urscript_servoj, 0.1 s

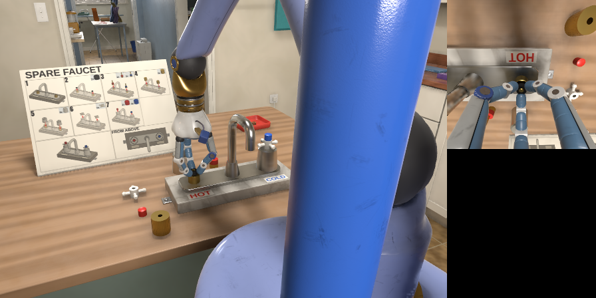R joints 2 36 13 105 -12 40 -42, 517 65 915, 0 0 -100, 50 87 0, 14, tips 0 -15 146, 13 7 147, -13 7 147. Torso joints 580. Base. Camera -179 263 1290, 85 -34 -41, -37 -93 -1
servoj([0.0385, 0.6353, 0.2301, 1.8257, -0.2076, 0.7010, -0.7404])
rq_move(230)
set_thumb([0.000, -0.015, 0.146])
set_index([0.013, 0.007, 0.147])
set_middle([-0.013, 0.007, 0.147])
set_torso([0.580])
set_base([0.000, 0.000, 0.0000])

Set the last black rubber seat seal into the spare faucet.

servoj([0.0372, 0.6359, 0.2296, 1.8254, -0.2079, 0.7007, -0.7393])
rq_move(231)
set_thumb([0.000, -0.016, 0.146])
set_index([0.014, 0.007, 0.147])
set_middle([-0.014, 0.007, 0.147])
